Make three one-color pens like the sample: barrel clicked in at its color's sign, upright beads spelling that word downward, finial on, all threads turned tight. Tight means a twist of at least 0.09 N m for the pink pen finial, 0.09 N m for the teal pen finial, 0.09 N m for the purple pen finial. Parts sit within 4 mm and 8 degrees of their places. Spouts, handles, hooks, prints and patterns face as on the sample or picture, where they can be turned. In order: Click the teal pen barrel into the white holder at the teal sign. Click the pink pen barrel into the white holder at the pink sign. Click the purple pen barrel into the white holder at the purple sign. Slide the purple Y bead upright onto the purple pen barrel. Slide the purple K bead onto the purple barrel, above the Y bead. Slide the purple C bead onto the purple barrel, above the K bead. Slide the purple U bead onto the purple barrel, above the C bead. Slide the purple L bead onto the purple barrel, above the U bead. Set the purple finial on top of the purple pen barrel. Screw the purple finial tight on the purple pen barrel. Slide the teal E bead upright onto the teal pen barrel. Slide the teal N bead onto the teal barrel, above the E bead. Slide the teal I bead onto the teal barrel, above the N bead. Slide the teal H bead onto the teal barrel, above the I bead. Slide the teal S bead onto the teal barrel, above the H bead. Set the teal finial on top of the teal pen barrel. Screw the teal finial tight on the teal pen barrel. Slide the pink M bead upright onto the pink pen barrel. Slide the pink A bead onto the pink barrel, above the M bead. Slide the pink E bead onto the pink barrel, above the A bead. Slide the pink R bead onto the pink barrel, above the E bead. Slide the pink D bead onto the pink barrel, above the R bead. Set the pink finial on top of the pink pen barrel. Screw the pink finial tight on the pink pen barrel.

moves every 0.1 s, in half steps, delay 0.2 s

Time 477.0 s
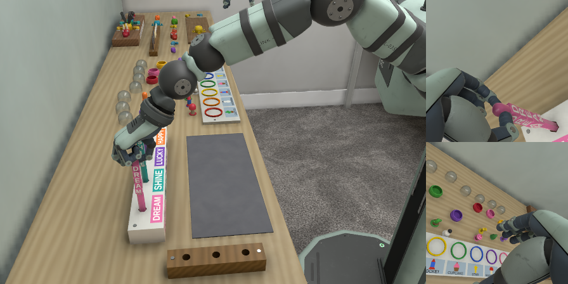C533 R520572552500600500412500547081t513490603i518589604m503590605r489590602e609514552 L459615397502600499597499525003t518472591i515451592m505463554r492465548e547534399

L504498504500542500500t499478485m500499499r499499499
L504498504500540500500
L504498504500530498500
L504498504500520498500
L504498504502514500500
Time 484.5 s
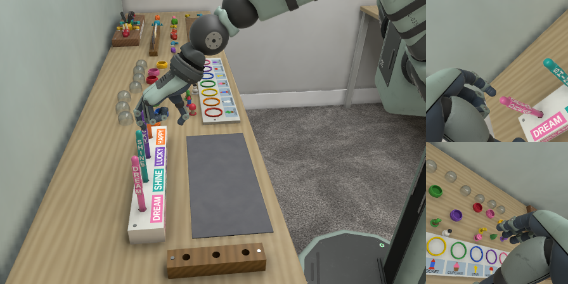C533 R520572552500600500412500547081t513490603i518589604m503590605r489590602e609514552 L473597406502600499597499523041t513497599i513424599m505463562r492466555e561517401

L502498498
done
